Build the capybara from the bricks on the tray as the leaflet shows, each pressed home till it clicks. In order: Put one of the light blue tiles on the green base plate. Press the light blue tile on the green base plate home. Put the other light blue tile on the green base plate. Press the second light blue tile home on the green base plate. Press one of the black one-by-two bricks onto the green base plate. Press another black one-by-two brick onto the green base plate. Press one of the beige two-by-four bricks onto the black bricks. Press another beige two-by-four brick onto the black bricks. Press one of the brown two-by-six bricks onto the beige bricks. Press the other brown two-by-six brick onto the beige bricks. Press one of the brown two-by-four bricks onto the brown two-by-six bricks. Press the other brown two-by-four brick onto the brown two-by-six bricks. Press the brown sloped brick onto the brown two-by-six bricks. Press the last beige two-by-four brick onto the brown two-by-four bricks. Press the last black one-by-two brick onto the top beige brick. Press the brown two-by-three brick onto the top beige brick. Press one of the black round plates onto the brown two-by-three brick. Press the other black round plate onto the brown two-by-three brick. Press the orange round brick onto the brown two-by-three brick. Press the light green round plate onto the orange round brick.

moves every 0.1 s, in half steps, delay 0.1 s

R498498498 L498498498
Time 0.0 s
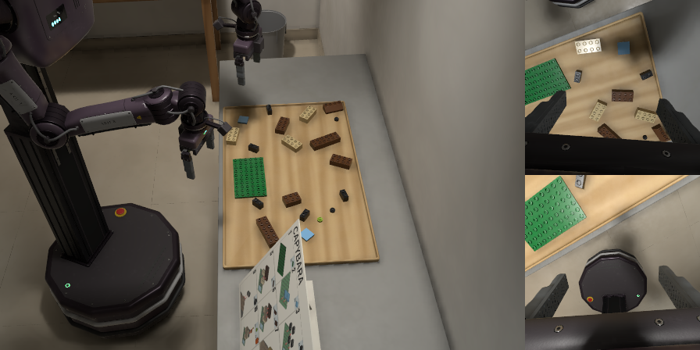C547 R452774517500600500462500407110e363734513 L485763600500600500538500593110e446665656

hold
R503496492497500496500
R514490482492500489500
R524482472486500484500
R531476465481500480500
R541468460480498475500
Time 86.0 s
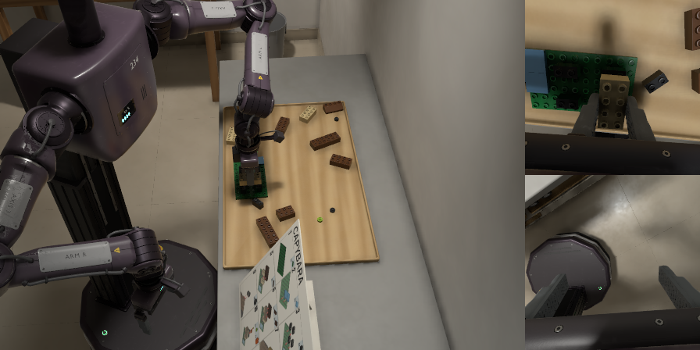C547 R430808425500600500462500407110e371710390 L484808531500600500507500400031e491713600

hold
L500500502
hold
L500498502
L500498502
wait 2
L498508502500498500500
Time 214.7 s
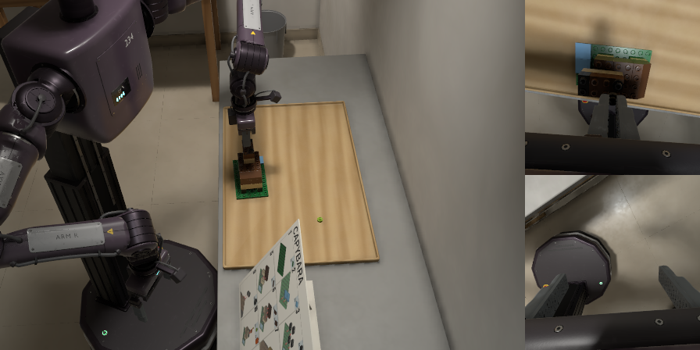C547 R430793425500600500462500407110e371695390 L481783542500600501510501401008e487688610

L494502496
hold
hold
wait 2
L500500502
L502500504
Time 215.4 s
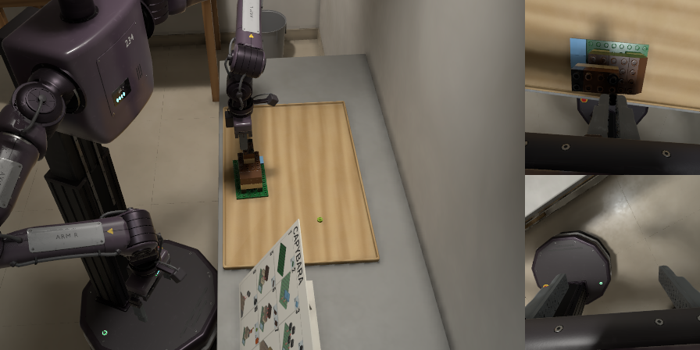C547 R430793425500600500462500407110e371695390 L480783541500600500509500400008e487689610

hold
hold
L498500500
hold
L498502500
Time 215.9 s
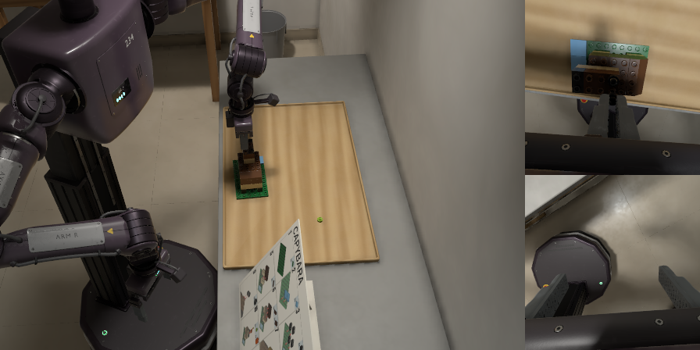C547 R430793425500600500462500407110e371695390 L481784541500600500510500400008e487689610

L498508502
L498512502
L498512502
L500510502
L502508502
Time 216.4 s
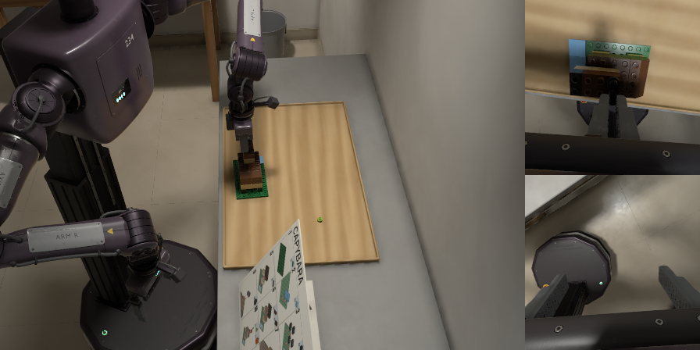C547 R430793425500600500462500407110e371695390 L481787541500600500509500400008e487690609

L502506502
L500504504
hold
L500502502
L500500500
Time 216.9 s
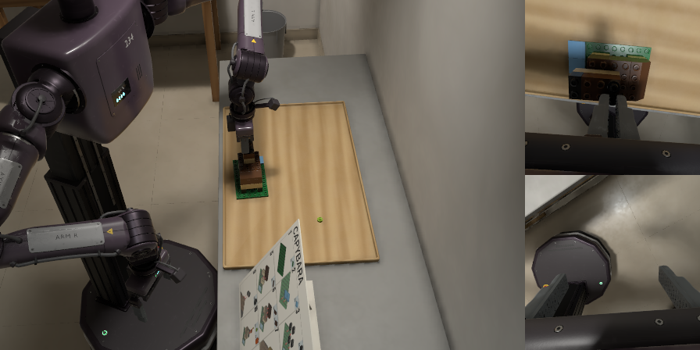C547 R430793425500600500462500407110e371695390 L481788541500600500510500400008e487690610

L500500498
hold
hold
L500502500
L500504500
L500508500
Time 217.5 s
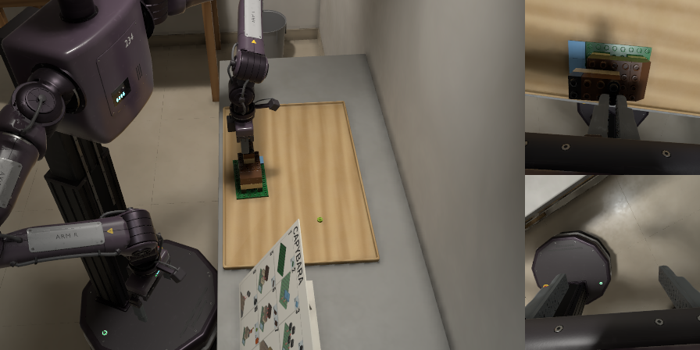C547 R430793425500600500462500407110e371695390 L481788541500600500510500400008e487691609

L500508500
L500508500
hold
L500506500
L500502500
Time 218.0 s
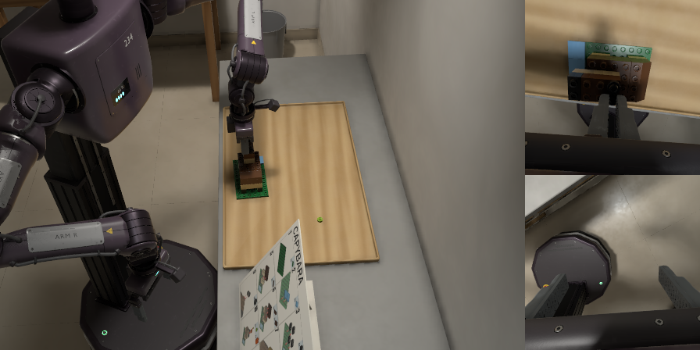C547 R430793425500600500462500407110e372695390 L481788541500600500509500400008e487691609

L500500500
hold
hold
L498500502
L498498502500500500500
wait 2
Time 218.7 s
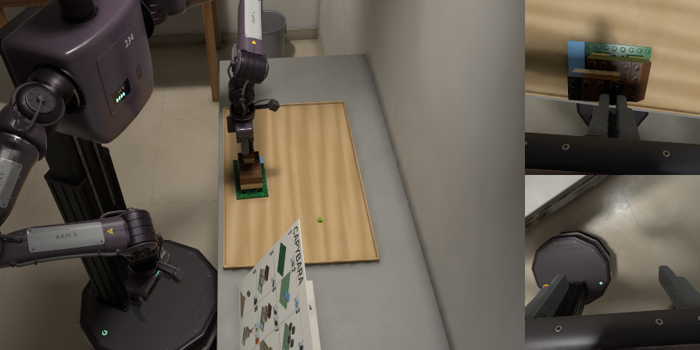C547 R430793425500600500462500407110e371695390 L481788541499600500509500400008e487691609

L498500500500500500510
L498500500500500500508
hold
hold
hold
hold
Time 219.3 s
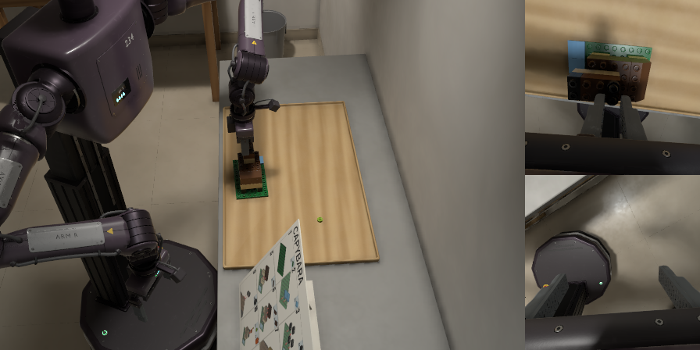C547 R430793425500600500462500407110e371695390 L481788541499600500509500400016e487691609

L500496500
L502482490500500498500
L505472474500500498532
L514478447
L521488423e543490416
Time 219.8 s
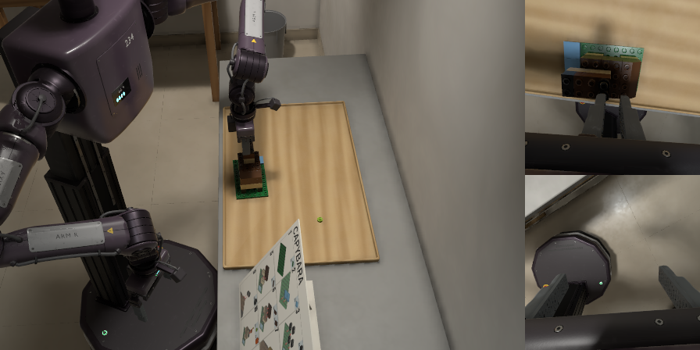C547 R430793425500600500462500407110e371695390 L483784535500600500509500400016e491690603

L525498409500502500500e544482400
L524508407
L524516407500502500500
L525522409
L523526411498502500500
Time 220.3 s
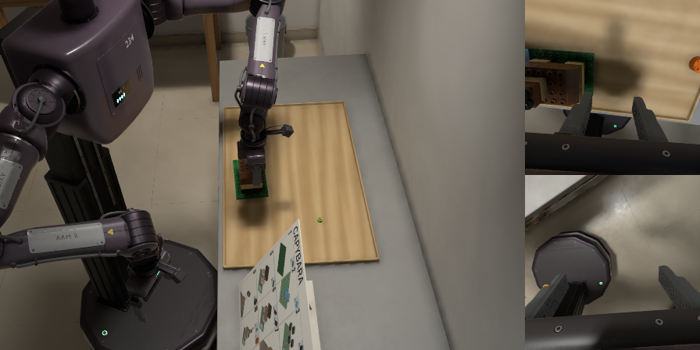C547 R430793424500600500462500407110e371695390 L490787509500600501508501400048e499690576

L523528413498502498500
L525532413500502498500
L525536415500502500500
L523542417498504500500
L521544421
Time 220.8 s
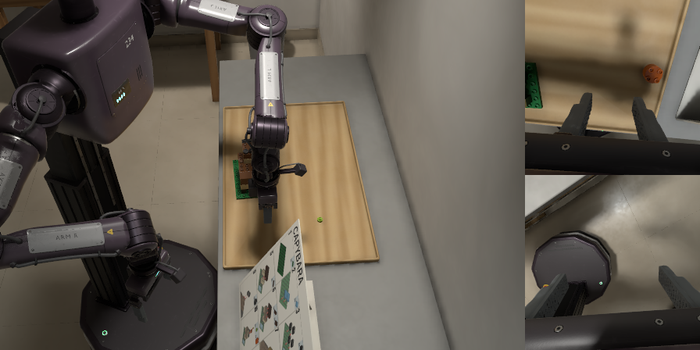C547 R430793424500600500462500407110e371695390 L497798483499600501505501400048e496697550

L520546435498502498500
L516546449
L509542472500502498500
L504532488
L502516498
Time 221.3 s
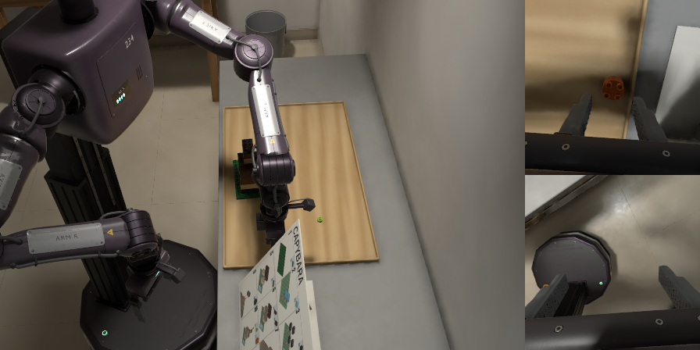C547 R430793424500600500462500407110e371695390 L501810471500600501504501400048e488704534

hold
L500498504
hold
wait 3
L498498504
hold
